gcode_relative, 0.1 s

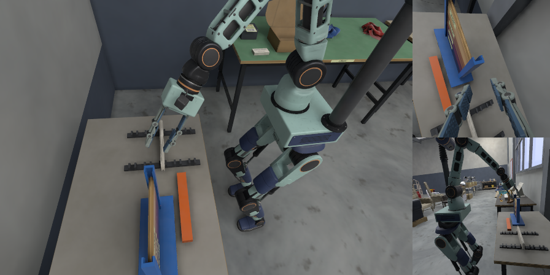R 538 174 311, 48 27 -83, 87 -11 47, 44. Base. Camera 519 610 838, -17 -63 -76, -98 18 7

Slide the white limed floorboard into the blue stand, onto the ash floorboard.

G91 G1 X-3.4 Y-20.6 Z-18.0 A-1.3 B-0.1 C0.1 S44.3
